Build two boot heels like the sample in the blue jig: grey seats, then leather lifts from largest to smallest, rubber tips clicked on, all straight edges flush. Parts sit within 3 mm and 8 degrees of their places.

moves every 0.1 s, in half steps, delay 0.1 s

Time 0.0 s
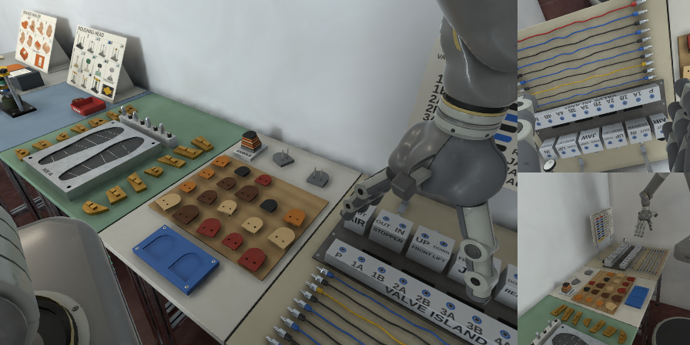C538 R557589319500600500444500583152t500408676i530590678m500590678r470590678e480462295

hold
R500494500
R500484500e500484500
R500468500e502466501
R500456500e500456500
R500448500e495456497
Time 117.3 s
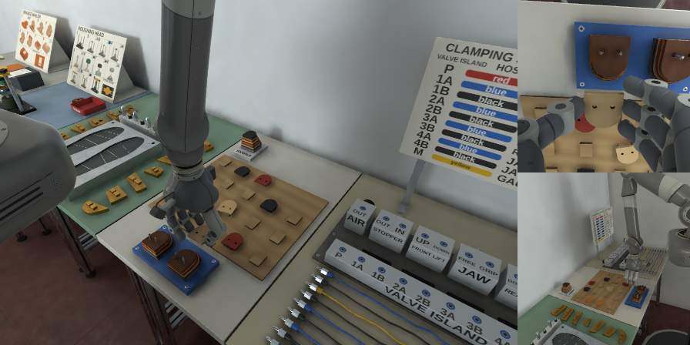C538 R468643370501600502420499560043t500466675i530530678m500532678r470530678e480476369

R465508458e525522483
R479506474e517516489
Re507506497
R498500499
hold
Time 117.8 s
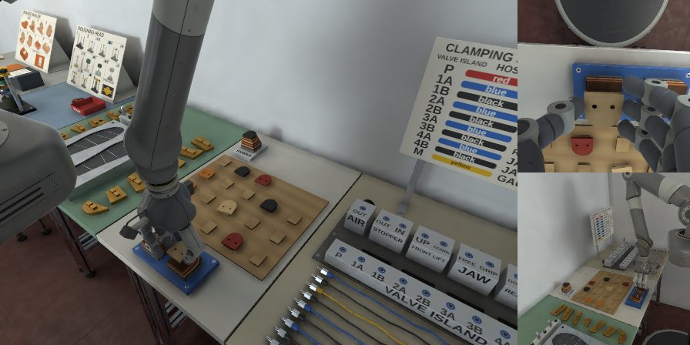C538 R460644360500600502420499560043t500466675i530530678m500532678r470530678e486480365

hold
hold
R498504499504500498500
R497508498506502494500
R497512498505502496500
R500516500
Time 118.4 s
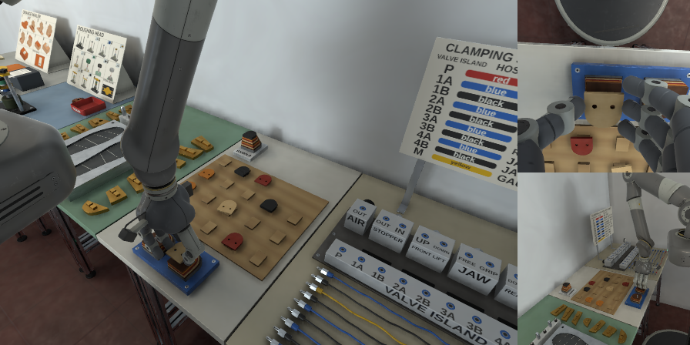C538 R459645360502600504421499561043t500466675i530530678m500532678r470530678e488482364

R500526500e519534496
R500530500501500498500
R501520498
R500506500
hold
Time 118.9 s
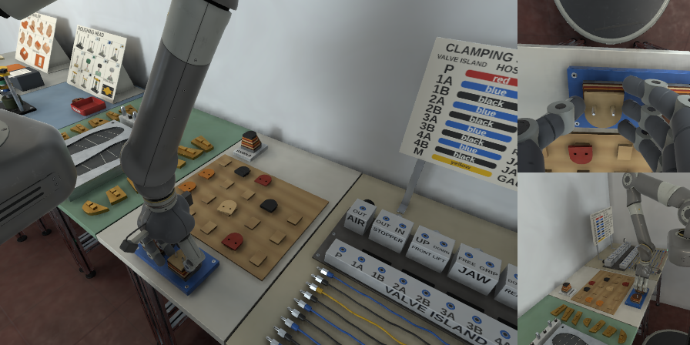C538 R459651360503600505421499561043t500466675i530530678m500532678r470530678e492490364

hold
Rm500497500
Rt500501500m500499500
Rt500499500i500501500m500501500r500501500
Rt500497500i500503500m500502500r500503500
Rt500496500i500504500m500503500r500504500
Rt500496500i500504500m500504500r500504500
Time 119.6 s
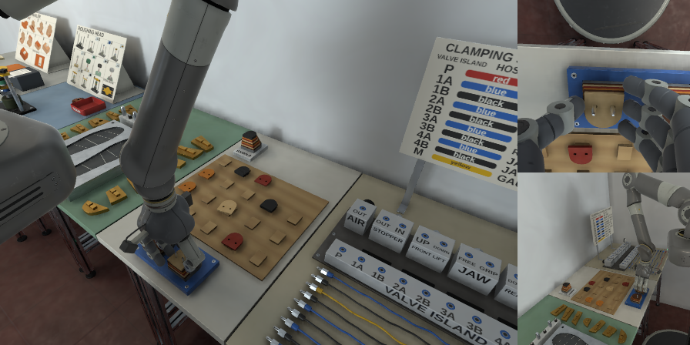C538 R459651360503600505421499561045t500465676i530531678m500533678r470531678e492490364

Rt500498500i500504500r500504500
Ri500503500
R502498501t500499500r500502500
R505482503
R511466512i500501500r500501500
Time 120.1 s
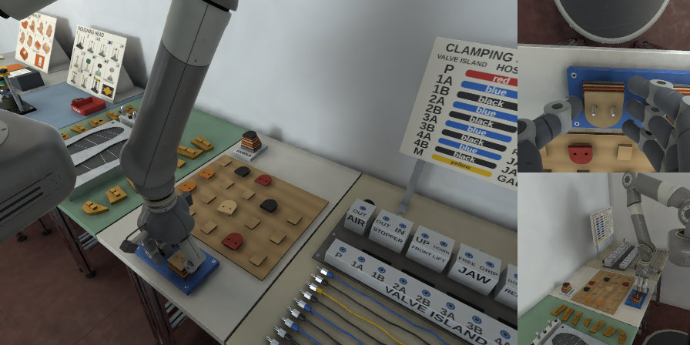C538 R459651360503600505421499561052t500462676i530536678m500537678r470536678e492490364

R521462533499496502500
R529468558497492501500
R537484582497488501500
R538500595496484502500
R540506599496482502500
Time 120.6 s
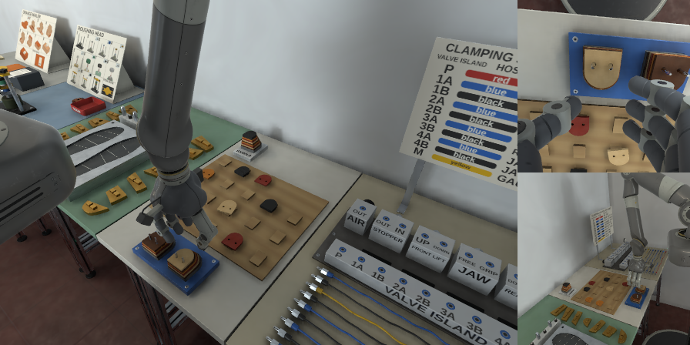C538 R466643372503600504418500557053t500461676i530537678m500537678r470537678e480477370

R540508599496484502500
R539512597496486502500
R540516596496486502500
R536524586497488501500
R532530571500492500500e480546542
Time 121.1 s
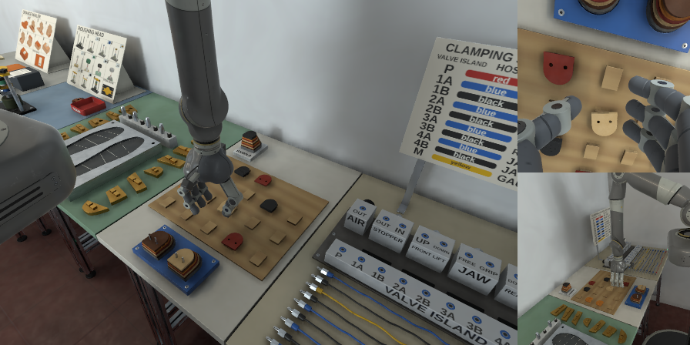C538 R476646399499600501410499543053t500461676i530537678m500537678r470537678e466480386

R522530550e487540530
R514524533e495530518
R509514515e502516508
Re502504501
hold
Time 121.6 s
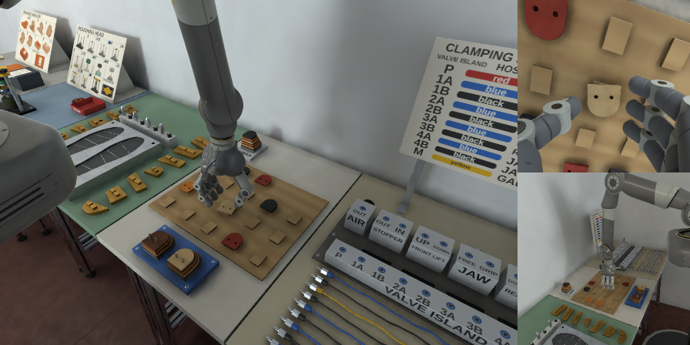C538 R482653412499600500408499540053t500461676i530537678m500537678r470537678e462489394

hold
R500514500
R500528500
R500534500
R500530500500498500500
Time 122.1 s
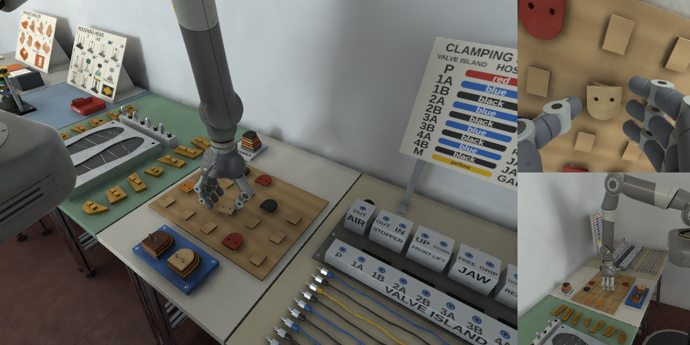C538 R482656412499600500408499540053t500461676i530537678m500537678r470537678e463492394

R500518500
hold
hold
hold
Rt500504500i500496500m500494499r500496500
hold
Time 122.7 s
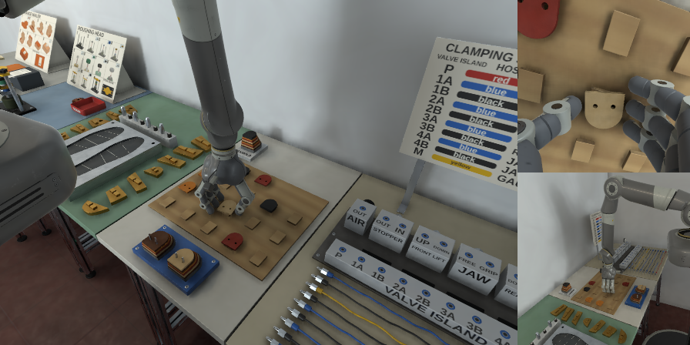C538 R482660412499600500408499539053t500461676i530537678m500537678r470537678e465495395

Rt500504500i500496500r500496500
Rt500504500i500496500m500496500r500496500
Rt500501500i500500501m500500501r500500501
Rt500503499i500499500m500499500r500499500
R498490499
R498472499t500504499i500498499m500497499r500498499
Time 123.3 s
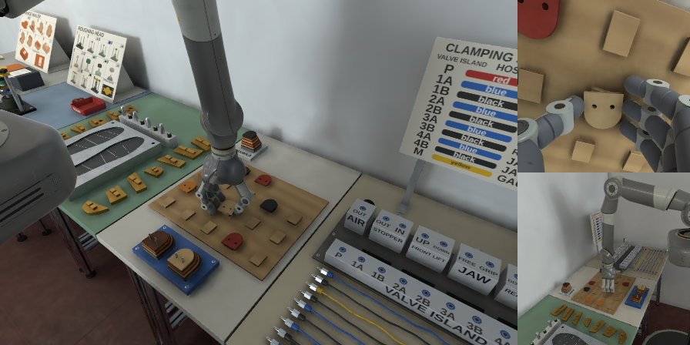C538 R482660412499600500408499540045t500465676i530532678m500532678r470532678e465495395

R491454492500502500500t500503500r500499500
R474442478500506500500i500499500
R450448460500510500500
R429466444500514500500m500496499r500499500
R420480435500516500500i500499500
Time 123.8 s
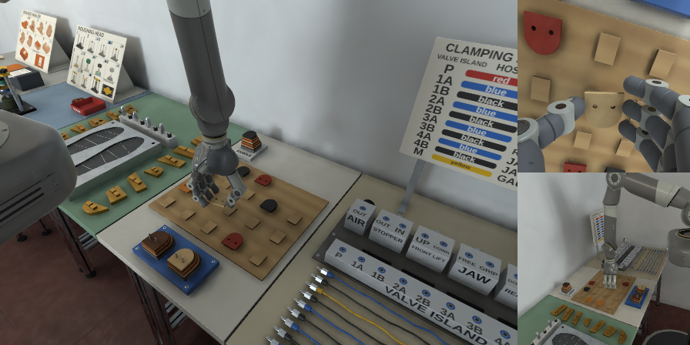C538 R476648407499600501410499543043t500466675i530531678m500533678r470531678e461483391

R418484432500516500500
R418484432500516500500
R418486432500516500500t500503500
R424492433499512502500
R433500434499508502500e527514492
